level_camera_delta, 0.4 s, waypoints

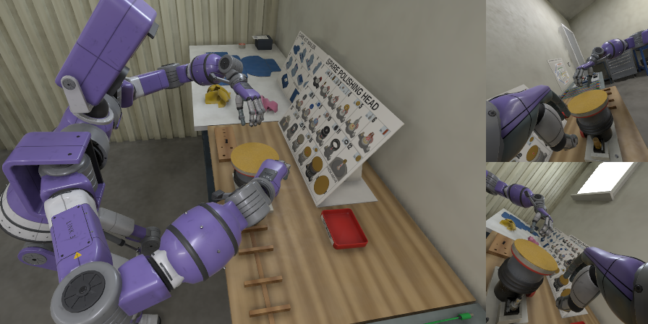R 94 524 532, 26 85 45, 35 -52 78, 38, tips 15 20 125, 21 73 125, 4 74 125, -12 74 122. L 31 507 810, 9 88 -46, -56 42 71, 38, tips 15 -21 124, 21 -73 125, 4 -73 125, -12 -74 122. Base. Camera 703, 2 65 76, 100 -3 0

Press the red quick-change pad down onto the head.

R485500520507463502499t500500500i500500500r500501500 L500505480490530479499t500500500i500500500m501501500r500500500 B500500500
